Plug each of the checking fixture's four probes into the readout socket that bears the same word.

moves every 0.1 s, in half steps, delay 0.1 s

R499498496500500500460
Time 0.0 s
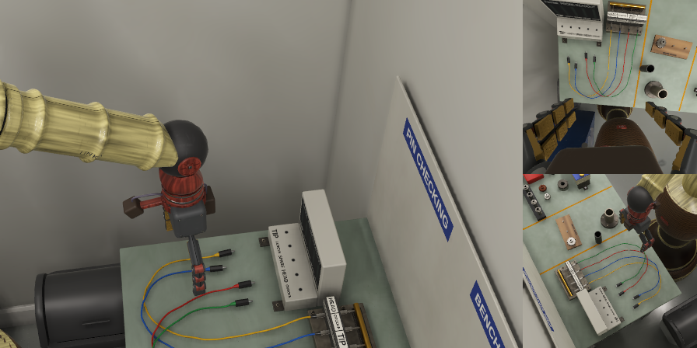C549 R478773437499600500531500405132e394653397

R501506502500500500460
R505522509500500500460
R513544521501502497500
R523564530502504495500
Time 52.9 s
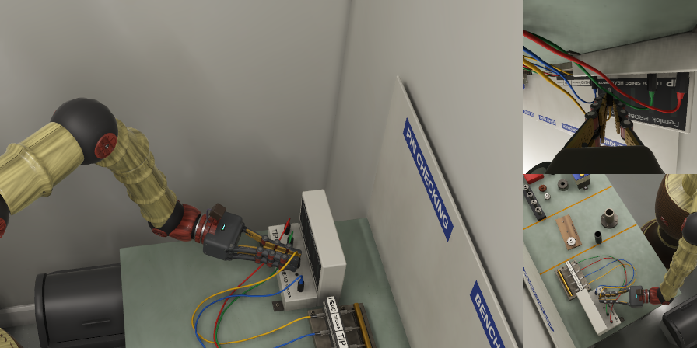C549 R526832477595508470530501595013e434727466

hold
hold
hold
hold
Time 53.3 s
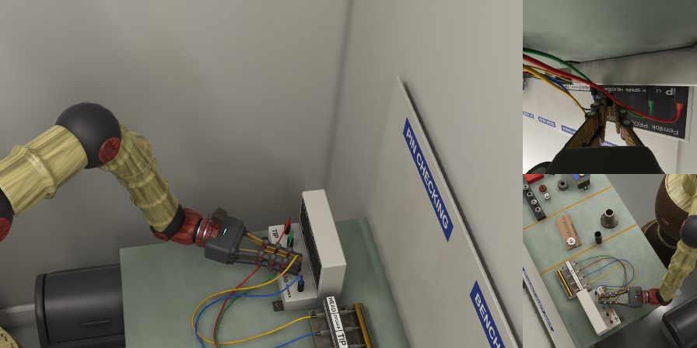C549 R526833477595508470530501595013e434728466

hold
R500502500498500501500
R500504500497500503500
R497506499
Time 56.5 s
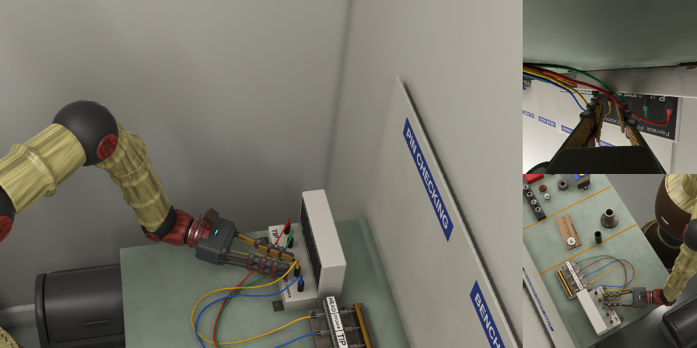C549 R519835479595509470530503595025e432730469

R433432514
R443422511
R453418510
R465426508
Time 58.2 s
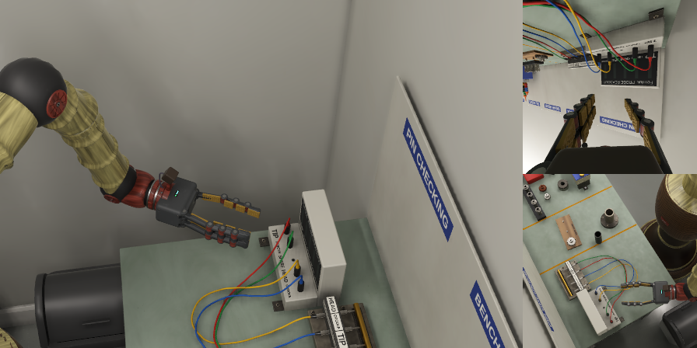C549 R501811484595509470530503595061e415707468

hold
hold
hold
hold
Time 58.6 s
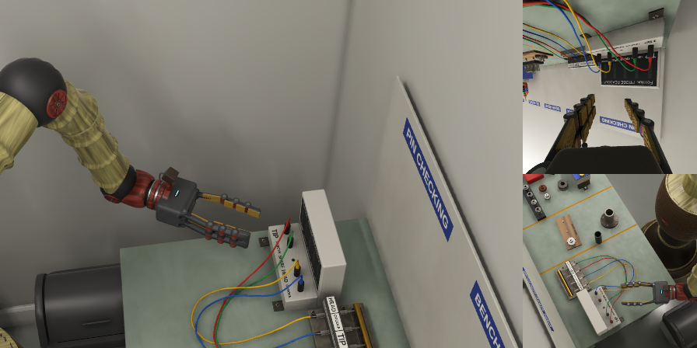C549 R502811484595509470530503595061e415707468

hold
hold
hold
hold
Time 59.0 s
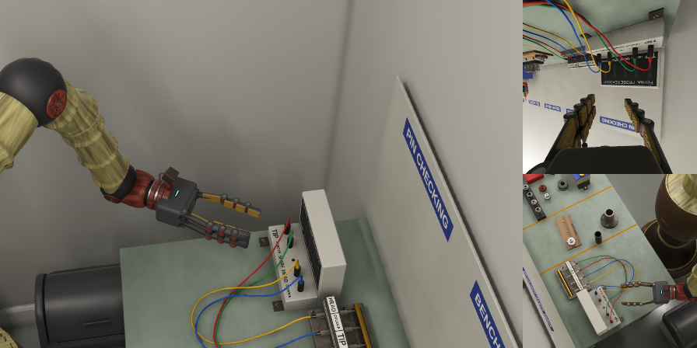C549 R502811484595509470530503595061e415707468

done
